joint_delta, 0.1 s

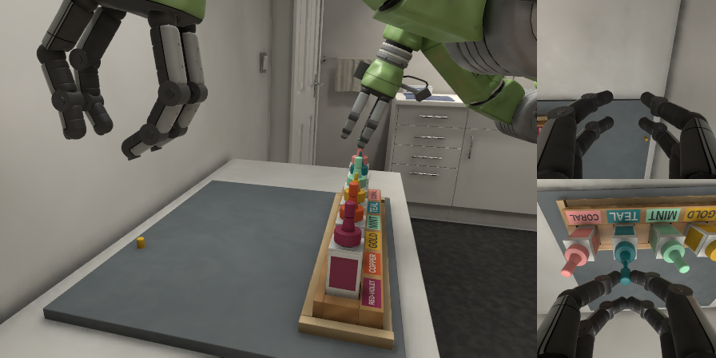R joints -16 -40 72 101 113 150 42, 421 -121 204, 36 2 -93, 1 100 2, 8, tips 18 -13 146, 18 11 146, -18 6 144, -18 -6 144. L joints 20 18 76 33 122 146 -75, 596 383 297, 23 8 -97, 97 4 24, 33, tips 18 24 147, 18 -24 147, -18 -24 146, -18 24 147. Torso joints 758. Base. Camera 403 652 355, 23 -92 -31, -97 -25 2

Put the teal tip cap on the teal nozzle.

R496500496502498497503492t500509497i500488495m500494497r500506497 L500500501500500500500501i500499500m500500500r500500500 B500500500
